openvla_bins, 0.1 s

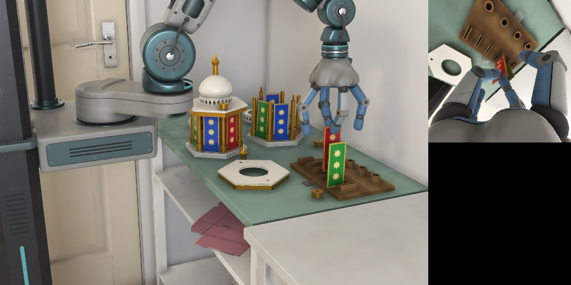R 274 -38 1318, 3 96 27, 27 25 -93, 0, tips 0 -10 157, 64 0 158, 0 8 157, -64 0 157. Base. Camera 1304, -1 -95 -33

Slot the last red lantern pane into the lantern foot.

127 112 130 128 124 127 0 128 128 128 128 128 128 128 128 128 128 128 128 128 128 128
